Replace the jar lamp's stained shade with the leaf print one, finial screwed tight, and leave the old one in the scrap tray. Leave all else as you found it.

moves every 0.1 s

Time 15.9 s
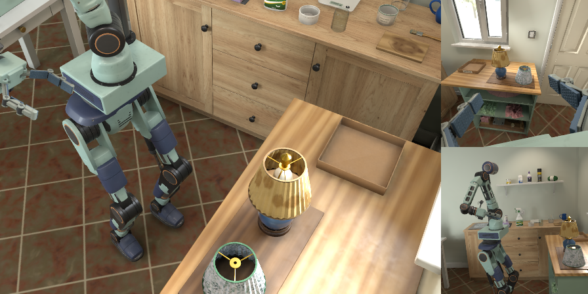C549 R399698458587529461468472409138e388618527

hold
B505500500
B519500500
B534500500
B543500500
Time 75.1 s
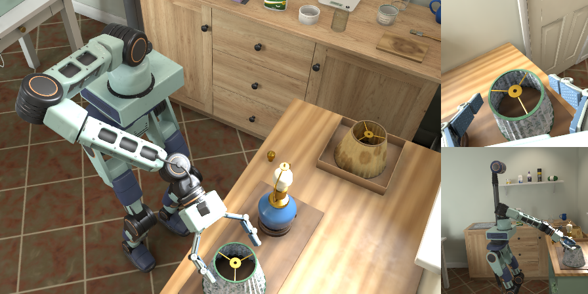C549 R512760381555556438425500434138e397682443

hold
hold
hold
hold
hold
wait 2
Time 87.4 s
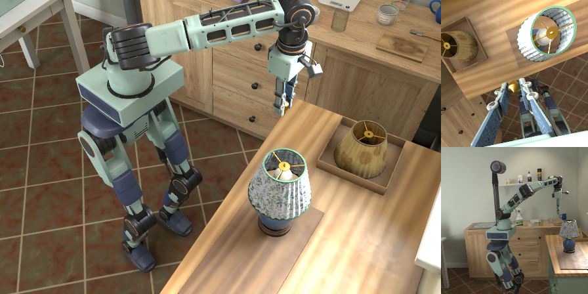C549 R541705462500600501441500419025e455653453

R500494448499488500500
R499497446499489500500e504513493
R499498448499489500500e507513494
R500498453499489500500e509510498
R500498463498492500500e508507500
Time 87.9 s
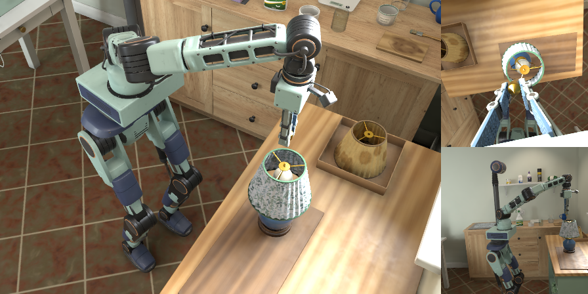C549 R541702435500600501460501408025e459659451

R500499475498495500500
R500500487499497500500
R500500496
hold
hold
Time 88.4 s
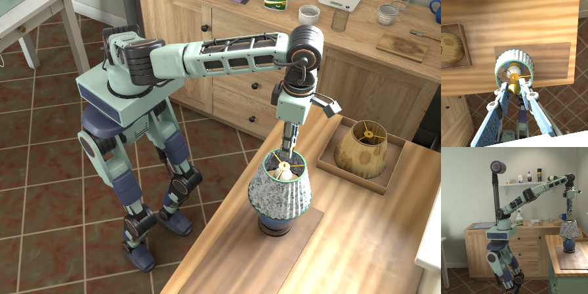C549 R541702428500600500465500406025e461660451

R500511501
R500522502
R500524501
R499520501
R500516501
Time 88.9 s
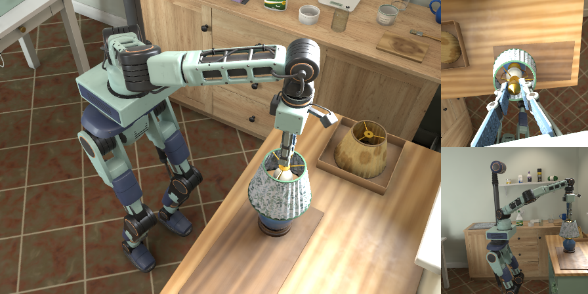C549 R541712428500600500465500406025e458663448

R500511500
R500506500
hold
hold
R500502499500522500500e498500500
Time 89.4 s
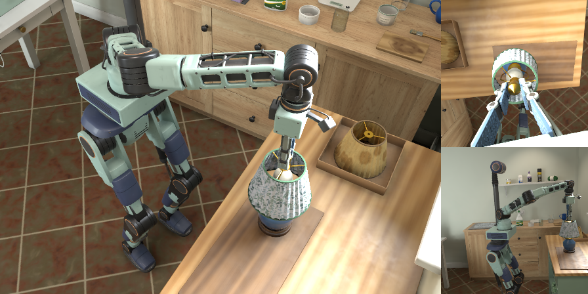C549 R541714428500600500465500406025e457664447

R500502499500544500500
R500502499500553500500e499494503
R500502499500554500500
R500502499501553500500
R500502499501553500500e500492504
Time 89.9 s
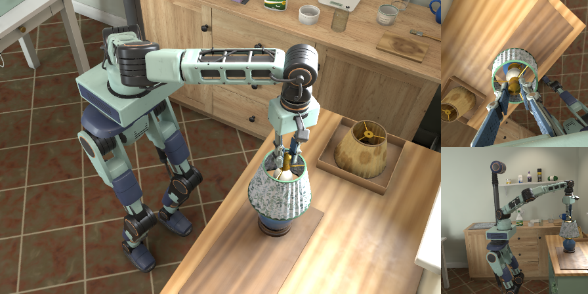C549 R541714429500600500404500471025e457660449

R500502499500553500500
R500502499500554500500
R500502499500553500500e499493505
R499502499500554499500
R499502499501553499500
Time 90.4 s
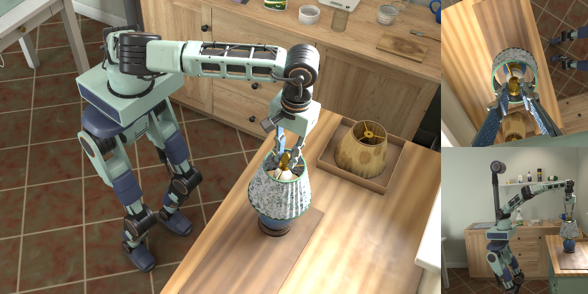C549 R541714429500600500423500564025e457655452

R500502499500554500500e501491507
R500502499500553500500
R499502499500554500500
R499501499501554500500e501492507
R499501500501553500500
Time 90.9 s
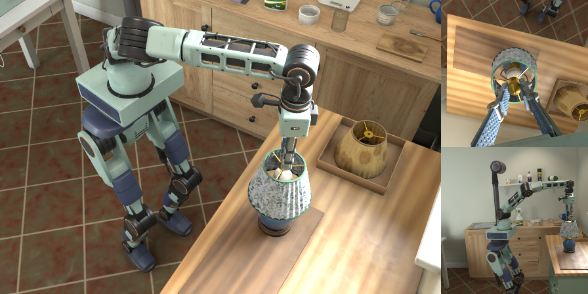C549 R541714428500600500503500600025e458650456

R499501500501553500500
R500501500501552500500e503493508
R500501500501553500500
R500501500501553499500
R500501500500553499500e502493507
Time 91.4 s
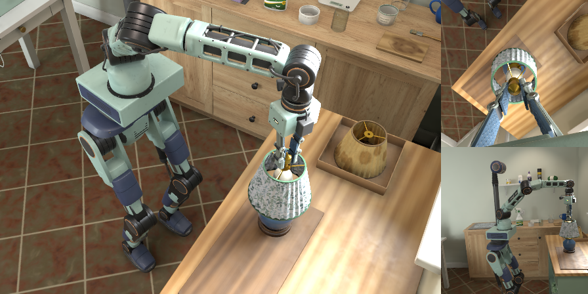C549 R541715428500600500591500542025e460645462

R500501500500553499500
R500501500501552499500
R500501501501552499500
R500501501500552499500e503494508
R501501500500552499500
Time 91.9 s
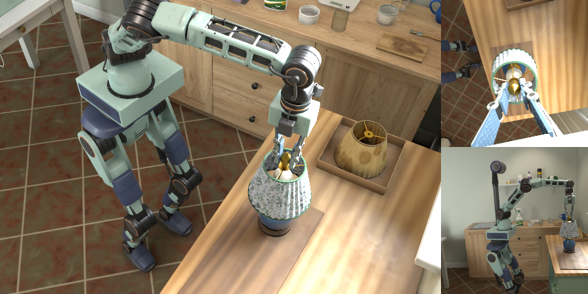C549 R541715428500600500585500447025e462642466

R501501500500553499500
R501501500500552499500
R501501500500552500500e504494508
R501501500500552500500
R501501500500547500500
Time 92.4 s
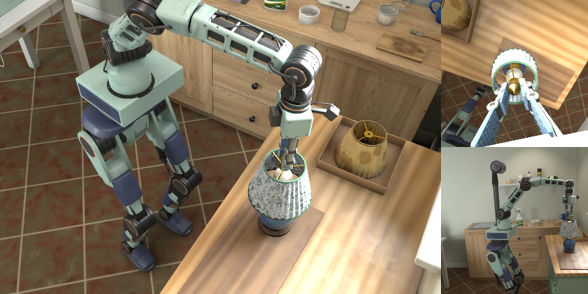C549 R541715428500600500502500400025e465639471

R501501500500542500500
R501502500500532500500e512494518
R501502500500520500500e517493525
R501502500500513500500e519494526
R501501500500511500500e519497524
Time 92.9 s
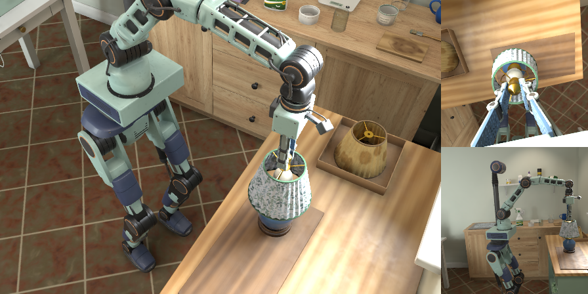C549 R541715428500600500451500413025e472636481

R501501500500508500500
hold
hold
hold
R501501500500500500517
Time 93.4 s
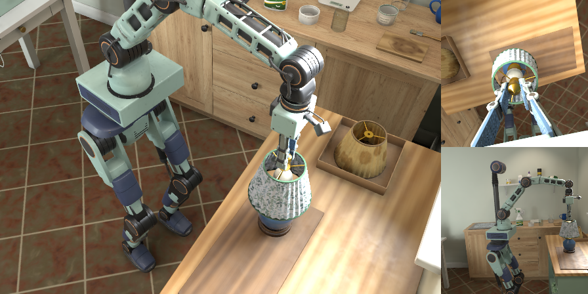C549 R541715428500600500445500417025e474635484

hold
hold
hold
R500500500500491500500
R500500499499471500500
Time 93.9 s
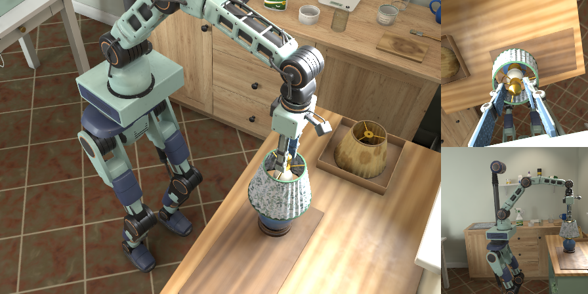C549 R541715428500600500449500414042e474635484

R500500499499454500500
R499499500500448501500
R499500500500446501500
R500500500500447500500
R500500500500448500500
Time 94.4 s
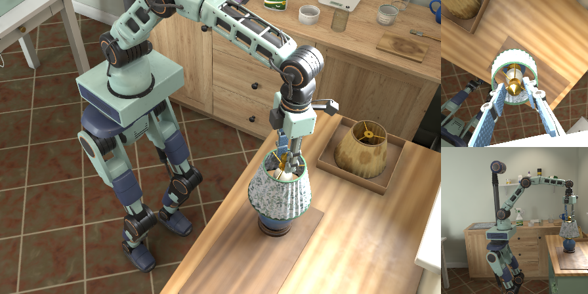C549 R541715428500600500540500408042e472636481

R500500500500446500500
R500500500500446501500
R500500500499447501500
R500500500500448500500
R500499500500447500500
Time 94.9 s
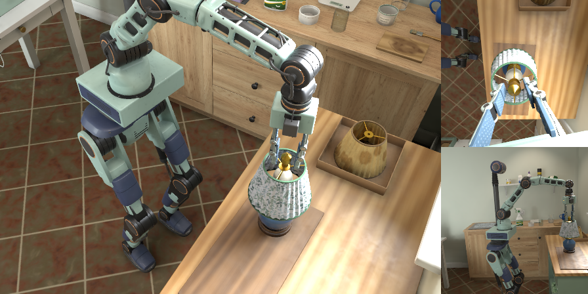C549 R541715428500600500599500485042e469636478

R500500500500447500500
R500500501500446501500e493503490
R500500500500447501500
R500500499500447500500
R500500500499447500500
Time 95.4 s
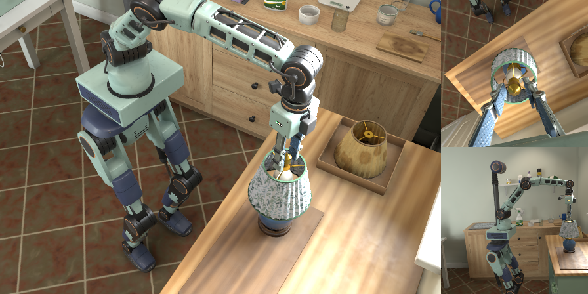C549 R541715428500600500566500575042e466638473

R500500500499446500500
R500500500500447501500
R500500500500447501500e494507489
R500500500500447500500
R500500499500447500500
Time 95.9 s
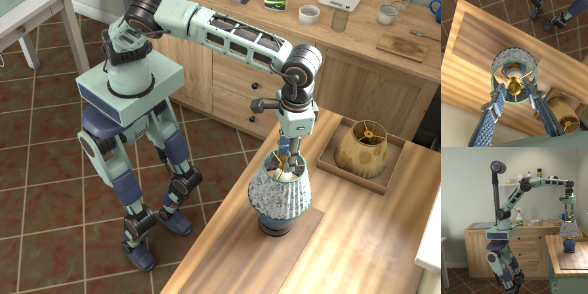C549 R541715428500600500471500596042e463640468

R500500500499447500500
R500500500499447500500
R499500500500448501500e496508489
R500501500500446501500
R500501500500447500500
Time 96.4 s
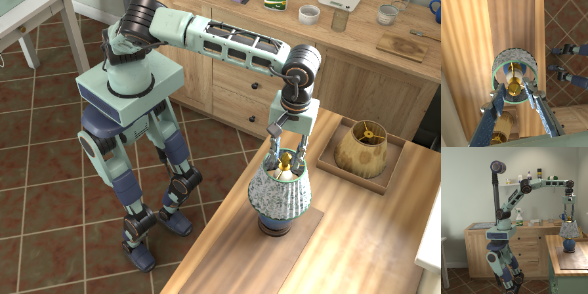C549 R541715428500600500403500526042e460644463

R500500500500447500500
R500500500499447500500e496510490
R500500500499447500500
R500500500500447500500
R500500500500447501500
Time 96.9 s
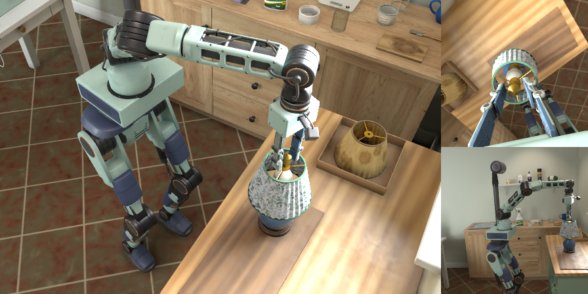C549 R541714428500600500426500432042e458648458

R500500500499455501500
R500500500500477500500
R500500500500493500500
hold
R500500500500500500460
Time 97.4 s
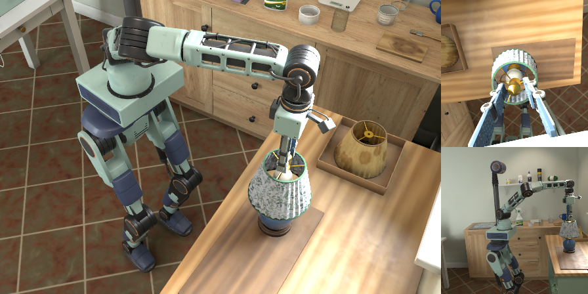C549 R541715428500600500460500408042e458650457

R500500501500500500460
R500500500500500500460
R500500500500500500465
hold
hold
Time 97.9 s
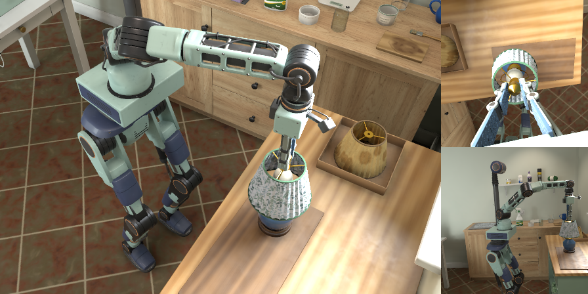C549 R541715428500600500461500408025e458650457

R500500500500509500500
R500500500500530500500e500497502
R500500500501547499500
R500500500501554499500
R500500500501555499500
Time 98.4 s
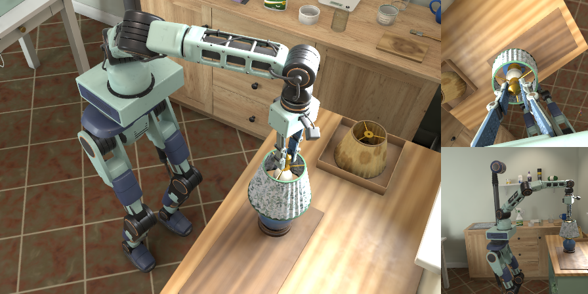C549 R541715428500600500415500447025e459647459

R500500500501555499500
R500500500500555499500
R500500500500555499500e502493508
R500500500500555499500
R500500500500554499500
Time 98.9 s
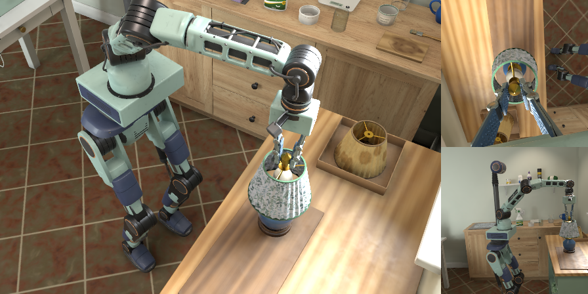C549 R541715428499600500411499546025e461643464

R500500500500554499500
R500500500500554499500
R500500500500555499500
R500500500500555499500
R500500500500554500500e504496507
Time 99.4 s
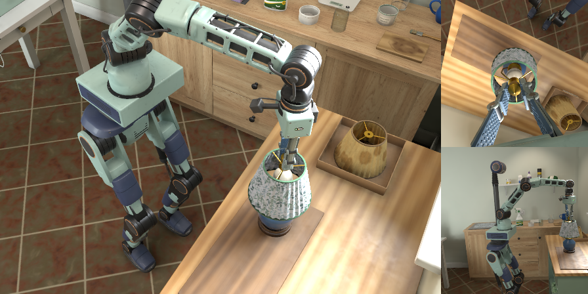C549 R541715428500600500494500600025e464639470

R500500500500555500500
R500501500500554500500
R500501500500555500500
R500501500500554500500
R500501500500554499500
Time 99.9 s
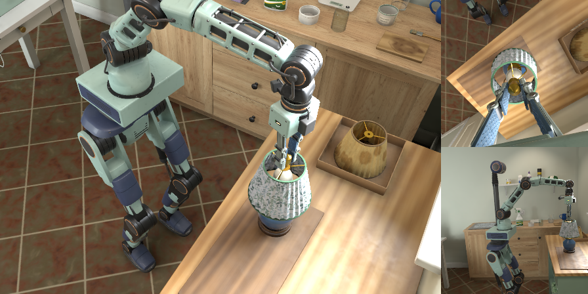C549 R541715428500600500583500556025e467637475

R501501500500554499500
R501501500500555499500e504498505
R500501500501555499500
R500501500500554499500
R501501500500554499500
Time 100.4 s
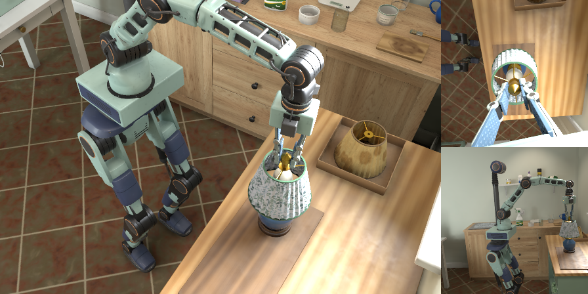C549 R541715428499600500590501457025e470636478

R500501500500554499500
R500501500500554499500
R500501500499554499500
R500501500499554499500
R500501500500554499500
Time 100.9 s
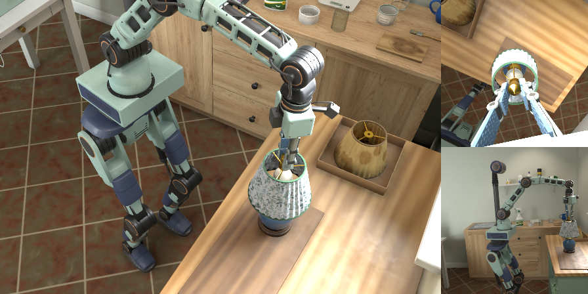C549 R541715428500600501510501401025e473635483

R501501500500552500500e504500506
R501502500500544500500
R500501500500533500500
R501501500500517500500e505500506
hold
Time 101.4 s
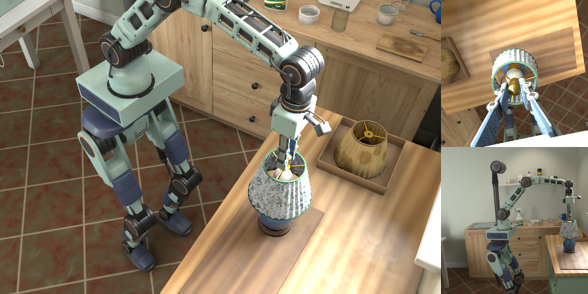C549 R541715428500600500444500417025e476635486

hold
R500501500500500500517
hold
hold
hold
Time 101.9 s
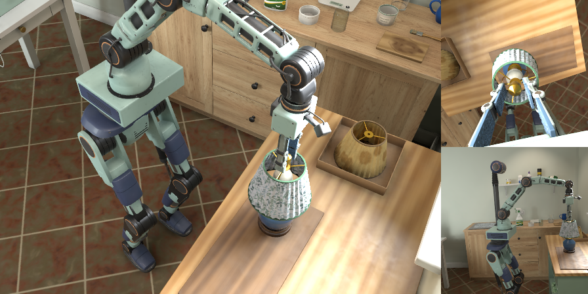C549 R541715428500600500443500418042e476635486

R500500500500498500500
R500500500500482500500
R500500500500461500500
R500500500499450500500
R500500500499447500500
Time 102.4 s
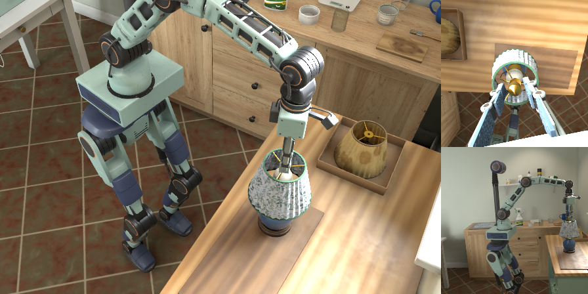C549 R541715428500600500488500401042e475635485

R500500500500447501500
R500500500500448501500
R500500500500447500500
R500500500500447500500e492501491
R499500499500447501500
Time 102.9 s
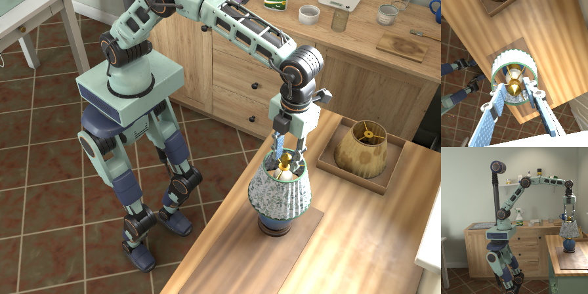C549 R541715428500600500577500436042e471635481

R500500499500447501500
R501499500500447500500
R500499501500448500500
R499500500500448500500
R500501500500447500500e492503490
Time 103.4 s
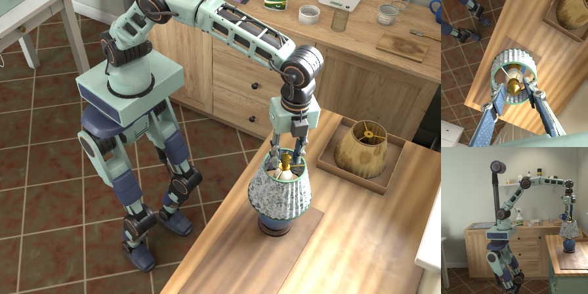C549 R541715428500600500595500531042e469636477

R500500500499448500500
R500500500499448501500
R500500500500448501500
R500500500500447501500
R500500499500448500500
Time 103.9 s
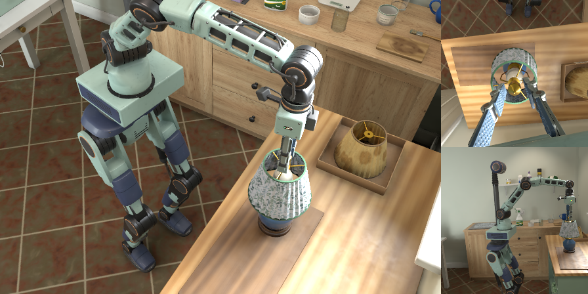C549 R541715428500600500526500597042e466638472

R500500500500447500500e493505489
R500500500500448500500
R499500500499447500500
R500500500499447500500
R500500500500448501500
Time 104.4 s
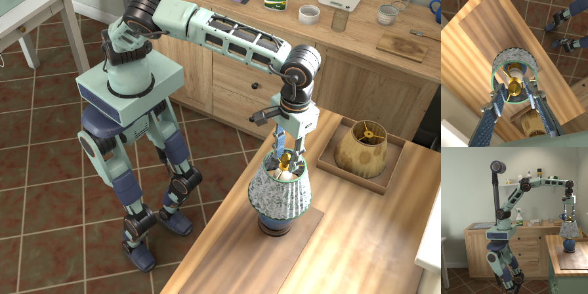C549 R541715428500600500432500573042e462640467

R500500500500447501500e495509489
R500500500500447500500
R500500500500447500500
R500500500499448500500
R500500500499448500500
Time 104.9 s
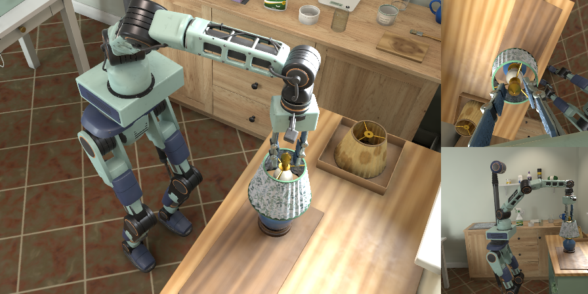C549 R541715428500600500402500482042e460644462

R500500500500448500500
R500501500500447501500e497511489
R500500500500448501500
R500500500500465500500
R500500500500487500500
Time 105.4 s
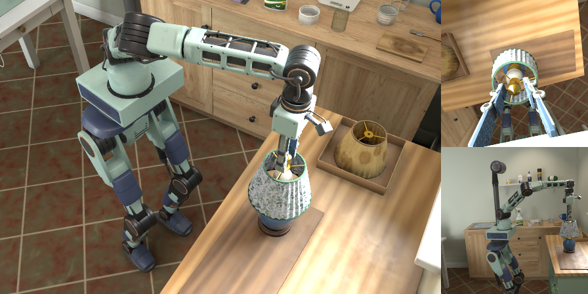C549 R541715428500600500452500412042e458649458

hold
R501500500500500500460
R500500500500500500460
R500500500500500500460
R500500500500500500465
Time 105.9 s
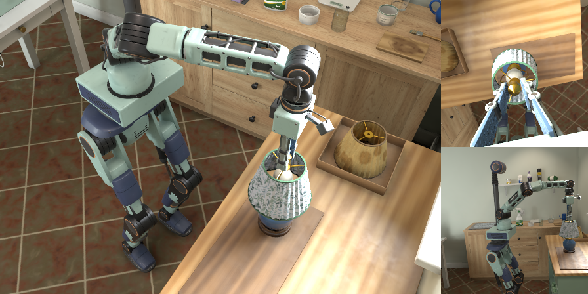C549 R541715428500600500454500411026e459649458

hold
hold
R500500500500502499500
R500500500500519499500
R500500500500540500500
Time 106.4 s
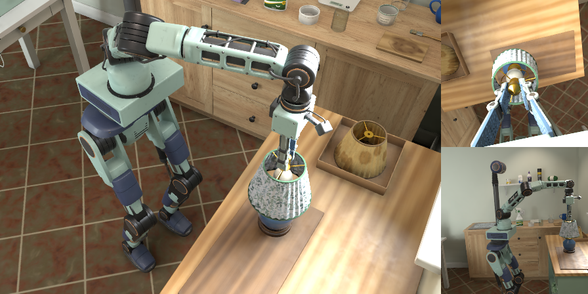C549 R541715428500600500444500417025e458648458

R500500500500551500500
R500500500501553500500e502494507
R500500500501554499500
R500500500500554499500
R500500500500553499500
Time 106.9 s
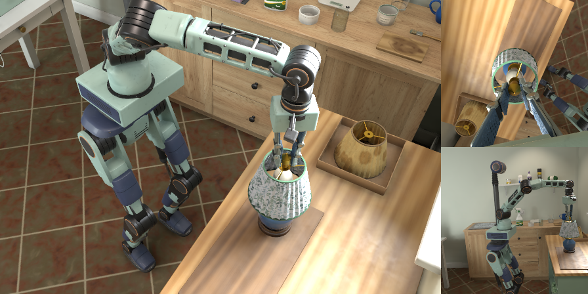C549 R541715428500600500400500502025e461644463

R500500500500553499500
R500500500500553499500
R500500500500553499500e503496507
R500500500500554499500
R500500500500554499500
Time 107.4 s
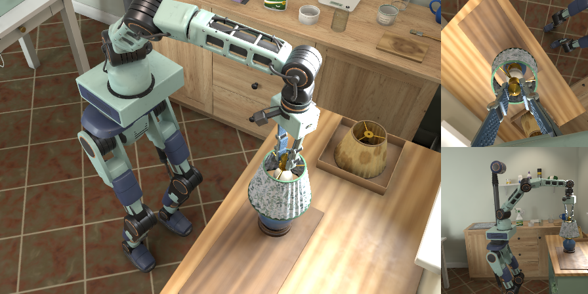C549 R541715428500600500449500586025e463641468

R500500500500554499500
R500500500500553500500
R500500500500553500500
R500500500500554500500
R500500500500554499500
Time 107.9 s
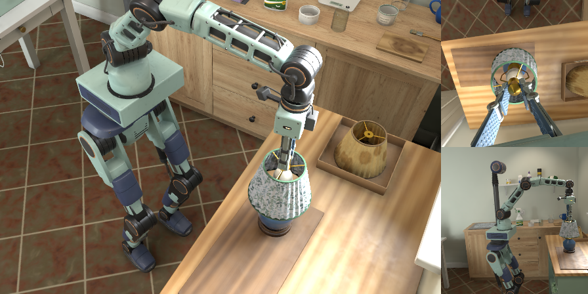C549 R541715428500600500546500589025e466638474

R500501500500554499500
R500501500501554499500e504498505
R500501500501553499500
R500501500501554499500
R501501500501554499500
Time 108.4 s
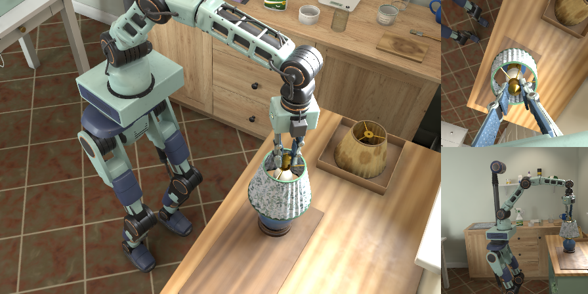C549 R541715428500600500600500507025e469636478

R501501500500553499500
R500501500500554499500
R500501500500554499500
R501501500500554499500e503498506
R501501500500554499500
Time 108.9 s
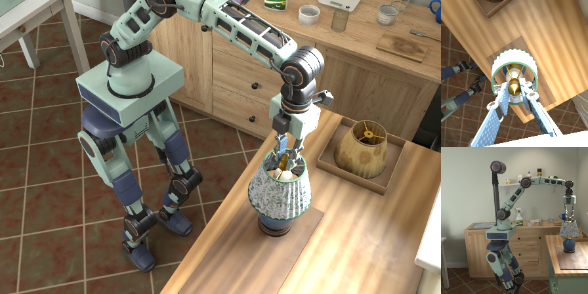C549 R541715428499600500559501419025e473636482

R500501500500554499500
R500501500500554499500
R501501500500554500500
R501501500500550500500
R501501500500543500500
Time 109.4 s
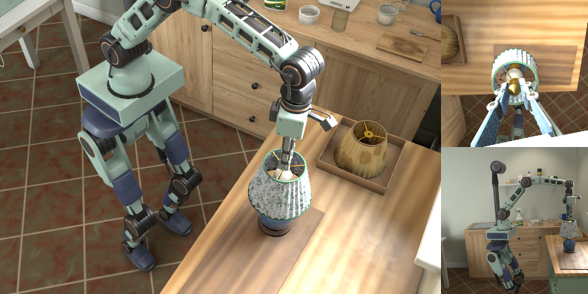C549 R541715428500600500463500407025e476635486

R501501500500527500500
R500501500500511500500
hold
hold
R501501500500499500517
